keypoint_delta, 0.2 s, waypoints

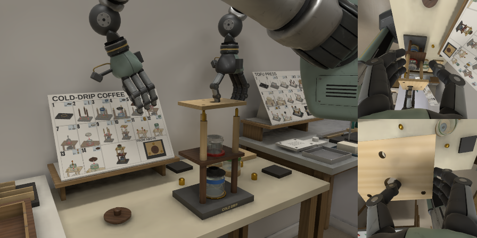R 163 114 902, 0 100 0, 86 0 52, 67, tips 0 -45 145, 23 40 147, 0 40 147, -23 40 146. L -108 105 758, 32 93 20, -53 0 85, 50, tips 0 35 145, 23 -33 146, 0 -33 147, -23 -33 147. Base. Camera 466, 0 20 98, 100 1 0

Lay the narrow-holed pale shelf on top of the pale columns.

R501500502511499507486500492t500524496i500488498m500486498r500486498 L500500500498500504503500497t500500500i500500500m500500500r500500500 B500500500
